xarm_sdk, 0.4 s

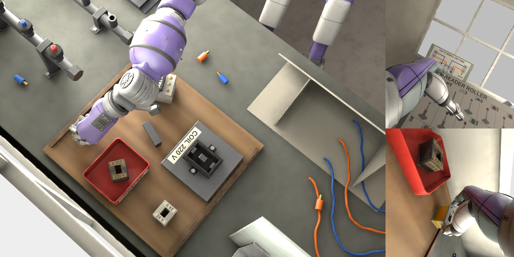R 661 -462 46, -10 -62 -78, 99 -16 0, 26, tips 15 17 124, 16 72 126, 6 44 70, -10 40 63. L 381 303 271, 37 -88 -30, -89 -25 -37, 96, tips 15 12 123, 21 -106 124, 4 -106 125, -13 -107 122. Base. Camera 913 -144 1125, -30 -5 -95, -33 94 5
right.set_servo_cartesian([660.5, -462.3, 45.7, 180.0, 39.1, 81.0])
right.set_gripper_position(226)
right.move_thumb(14.9, 17.4, 124.5)
right.move_index(15.6, 71.9, 125.7)
right.move_middle(6.4, 43.9, 70.4)
right.move_ring(-9.8, 40.3, 62.7)
left.set_servo_cartesian([381.1, 303.3, 271.3, -128.8, -61.6, -121.6])
left.set_gripper_position(850)
left.move_thumb(15.0, 12.0, 123.1)
left.move_index(21.1, -105.6, 124.2)
left.move_middle(3.9, -106.2, 125.3)
left.move_ring(-12.6, -106.9, 121.5)
base.move(0.0, 0.0, 0.0)

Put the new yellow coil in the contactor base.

right.set_servo_cartesian([660.6, -462.2, 53.8, 180.0, 39.1, 81.0])
right.set_gripper_position(93)
right.move_thumb(18.0, 47.6, 116.4)
right.move_index(19.1, 43.0, 115.7)
right.move_middle(6.4, 43.9, 66.3)
right.move_ring(-9.8, 40.3, 58.5)
left.set_servo_cartesian([381.2, 303.3, 271.3, -128.9, -61.6, -121.6])
